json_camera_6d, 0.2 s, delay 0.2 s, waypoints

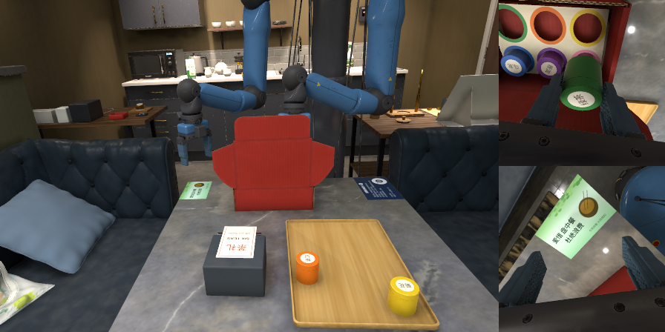R -179 -30 1052, 5 93 37, 67 -31 68, 94. L 135 -37 941, 1 98 20, 98 3 -18, 47. Base. Camera 1226, -5 -93 -37
{"right": {"position": [-0.179, -0.030, 1.052], "rotation": [-0.744, -0.210, 0.635, 0.666, -0.308, 0.679], "gripper": 0.094}, "left": {"position": [0.135, -0.037, 0.941], "rotation": [0.182, -0.199, 0.963, 0.983, 0.026, -0.180], "gripper": 0.047}, "base": [0.000, 0.000, 0.000]}

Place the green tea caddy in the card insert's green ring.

{"right": {"position": [-0.178, -0.030, 1.052], "rotation": [-0.735, -0.216, 0.643, 0.676, -0.307, 0.670], "gripper": 0.094}, "left": {"position": [0.039, -0.037, 0.969], "rotation": [0.079, -0.168, 0.983, 0.996, -0.016, -0.083], "gripper": 0.043}, "base": [0.000, 0.000, 0.001]}
